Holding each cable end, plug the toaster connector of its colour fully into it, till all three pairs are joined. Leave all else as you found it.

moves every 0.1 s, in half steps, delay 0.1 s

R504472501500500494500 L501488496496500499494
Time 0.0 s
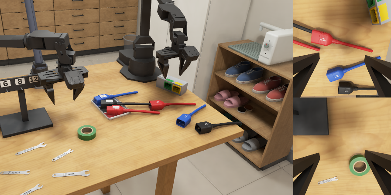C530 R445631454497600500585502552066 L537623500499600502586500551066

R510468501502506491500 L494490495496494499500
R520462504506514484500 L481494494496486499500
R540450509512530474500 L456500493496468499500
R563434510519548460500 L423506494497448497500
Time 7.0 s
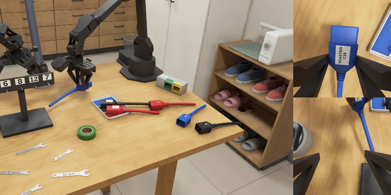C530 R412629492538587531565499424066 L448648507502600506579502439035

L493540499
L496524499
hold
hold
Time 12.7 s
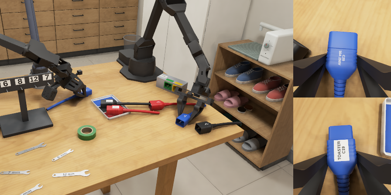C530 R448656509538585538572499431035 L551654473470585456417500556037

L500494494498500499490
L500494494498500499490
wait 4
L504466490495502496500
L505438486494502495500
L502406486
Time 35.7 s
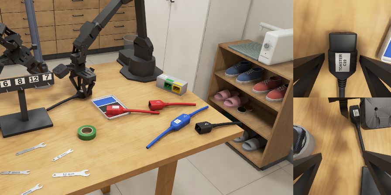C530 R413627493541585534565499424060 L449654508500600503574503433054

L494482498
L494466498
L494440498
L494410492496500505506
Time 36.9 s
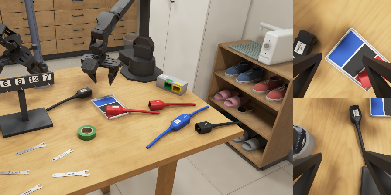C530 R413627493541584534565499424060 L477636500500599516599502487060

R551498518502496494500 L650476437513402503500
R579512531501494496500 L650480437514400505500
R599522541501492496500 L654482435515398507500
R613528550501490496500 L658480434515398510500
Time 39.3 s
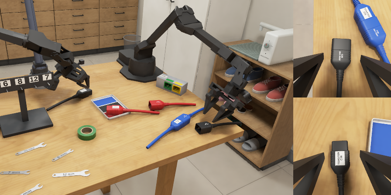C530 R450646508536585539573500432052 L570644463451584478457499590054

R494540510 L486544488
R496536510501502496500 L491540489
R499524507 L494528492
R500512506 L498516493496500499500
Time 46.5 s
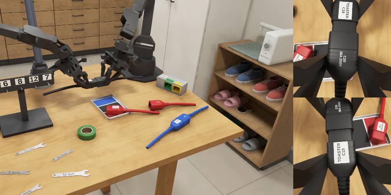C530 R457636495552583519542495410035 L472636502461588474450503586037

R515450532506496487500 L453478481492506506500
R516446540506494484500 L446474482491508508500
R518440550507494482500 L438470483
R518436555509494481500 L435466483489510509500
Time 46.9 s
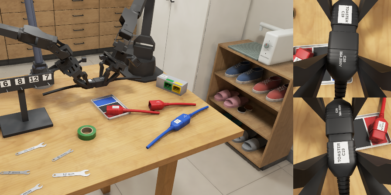C530 R457636495551584519543495410035 L470636501461588475450502587037

R520432562507492480500 L429464484486512509500
R521432564506486478500 L429462484483518507500
R520430565503482476500 L429460484481522507500
L431458485481522507500
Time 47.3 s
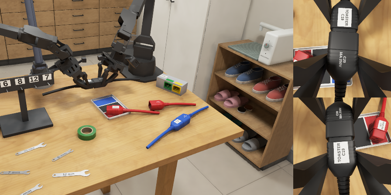C530 R456637495551584519544494410035 L469637500461589476451503587037

L431458485484518510500
R523428565514498478500 L430458486488504514500
R523428565520510480500 L430458486494494516500
R523428565521512482500 L430458486496492517500
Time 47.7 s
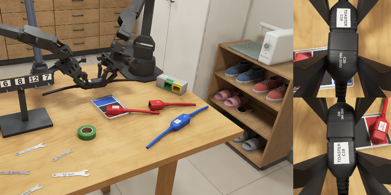C530 R456637495550584519545493411035 L468637500461589476453503588037

R523428565517504480500
R523428562507488477500 L432456486484514510500
R523428562500476473500 L431456488478526507500
R523428562498474472500 L432456486478528507500
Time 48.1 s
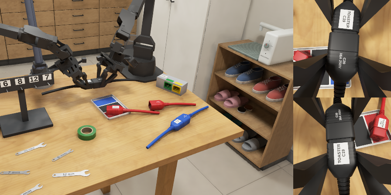C530 R456637495550584519541496409035 L468637500461589476449501586037

R523428562504482474500 L432456486
R524428561511498478500 L434456485488506514500
R524428561520510480500 L434458485494492516500
R524428561521512482500 L434458485496490517500
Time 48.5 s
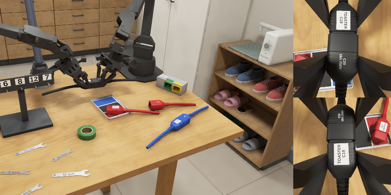C530 R456637495551584519545493411035 L467637500461589476453504588037

R524428561516504479500 L434458485493498515500
R524428558507488477500 L435456483484514510500
R524428558500476473500 L435456483478526507500
R524428561498474472500 L434456485478528507500
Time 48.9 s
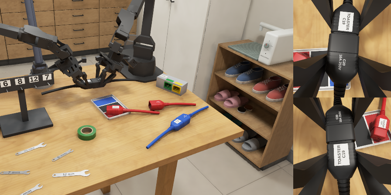C530 R456637495551584519541496409035 L467637500461589476449501586037

R524428561504482474500 L435456486481520510500
R524430558511498478500 L437458485488504514500
R524430558519510482500 L437458485494492516500
R523430559521512482500 L437458485496490517500
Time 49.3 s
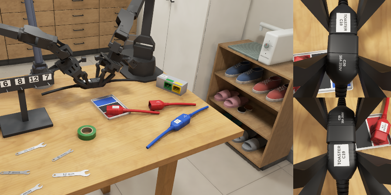C530 R456637496551584519545493411035 L466637500461589476454504588037

R524430558517504480500 L437458485493496515500
R524430558510492477500 L439456484485508511500
R524430558504484474500 L439456484481518510500
R524430558501482474500 L439456484479520509500
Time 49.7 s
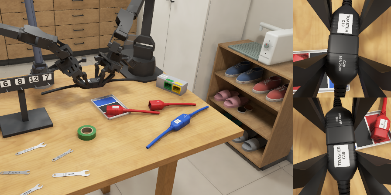C530 R456637496551584519541496409035 L466637500461589476449501586037

hold
hold
R524430558505486476500 L435458483484514510500
R524430558503484476500 L432458481482518508500
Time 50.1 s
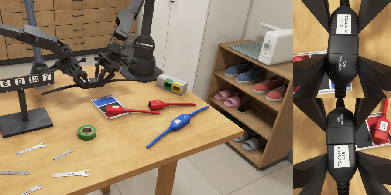C530 R456637496551584519544494410035 L466637499461589476453503588037

hold
R523430559507488477500 L431458482484514510500
R523428562513498479500 L431456485488502514500
R523428562520508480500 L430456486494492516500
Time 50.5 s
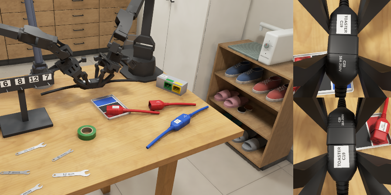C530 R456637495551584519546493411035 L466637499461589476454504589037

R523428562521510482500 L430456486496492517500
hold
R523428562510494477500 L432456486485510514500
R521428564504484474500 L432456486481518510500
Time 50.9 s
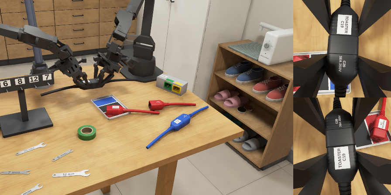C530 R456637495551584519541496409035 L465637499462589476449501586037

R521428564504482474500 L432456486481520510500
R523428562504484474500
hold
hold
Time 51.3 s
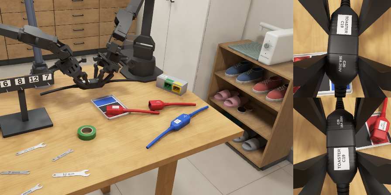C530 R456637495551584519544494410035 L465637499462589476452503587037

R519438548506492481500 L447466488486510509500
R514446533505496486500 L462476488491508508500
R512456516505498488500 L479482490493504505500
R511462502502500491500 L495486493495500503500
R511466494502502491500 L505488494496498502500
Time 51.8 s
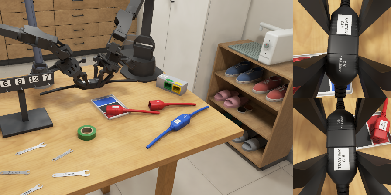C530 R456637495550584519544494410035 L465637498461589476452503588037

R511468491502502494500 L511490494497498500500
R512466495502502491500 L505488494496498502500
R511462502502500491500 L497484495496500502500
R513462503 L495484493
hold
hold
R513462503504500490525
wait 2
L495484493495500503500
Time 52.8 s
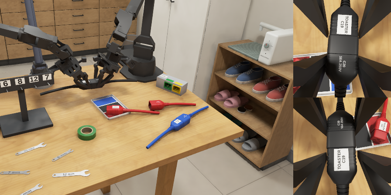C530 R457636495551584520544495410054 L465637498461589476452503588037

hold
hold
R509458502 L495484493
R507450501
R503434500 L497484495
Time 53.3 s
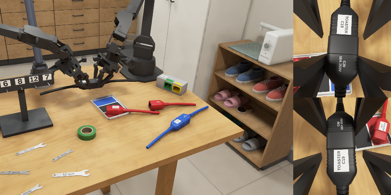C530 R457636495551584520544495410060 L465637498461589476452502588037

R498412499 L500484494
R487392502 L508480499
R471384512 L522478508
R446396522502500489500 L544472517
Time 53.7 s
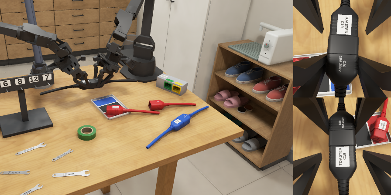C530 R455632495550584520544495410060 L465637499461589476452502588037

R419422535502498491500 L567468521
R399444540502492494500 L589466514
R387458529504486493500 L612470497496496502500
R383468507505482494500 L627474473
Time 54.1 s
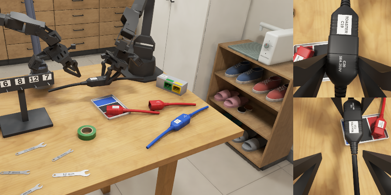C530 R442625499550584521545495411060 L476634502461589476453503588037

R384476484507476495500 L642480449497494500500
R392482472508474497500 L651480427497492500500
R402486463507476498500 L654484414
R419486462507480498500 L654484411497492500500
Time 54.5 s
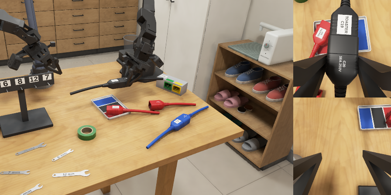C530 R424626498545584529558496419060 L498633496462589476451502587037

R440482472507486498500 L650484413
R462480483505492497500 L650484413496494499500
R481478491 L654484414497496497500
L661486412497496497500
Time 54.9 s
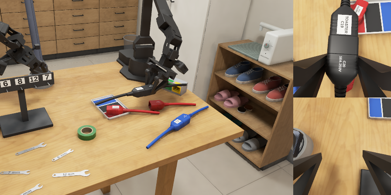C530 R414627493541584534565499424060 L521633483462589475448502586037

L664486412497496497500
L661490415497496497500
L653500421495496496500
L637518431495496496500
